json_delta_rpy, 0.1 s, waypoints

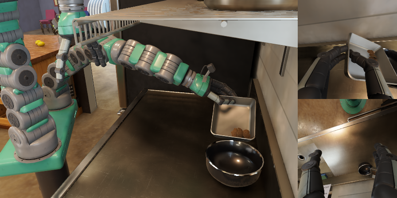R 315 -450 1262, 0 0 -100, 64 76 0, 126, tips 0 -75 146, 12 74 147, -12 74 147. L 785 -417 1100, 84 -34 -43, -44 -88 -17, 0, tips 0 7 145, 12 -6 146, -12 -10 146. Camera 404 -1084 1448, 13 90 -42, 99 -16 -4

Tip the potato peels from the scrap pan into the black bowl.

{"right": {"position": {"x": -0.8, "y": -0.7, "z": 0.1}, "rotation": {"roll": 0.1, "pitch": 0.2, "yaw": 0.6}}, "left": {"position": {"x": 1.9, "y": -5.4, "z": 9.5}, "rotation": {"roll": 4.1, "pitch": -2.9, "yaw": -0.7}, "thumb": {"thumb_x": 0.0, "thumb_y": -22.1, "thumb_z": -13.0}, "index": {"index_x": 0.0, "index_y": 15.9, "index_z": -8.3}, "middle": {"middle_x": 0.0, "middle_y": 19.0, "middle_z": -8.8}}}
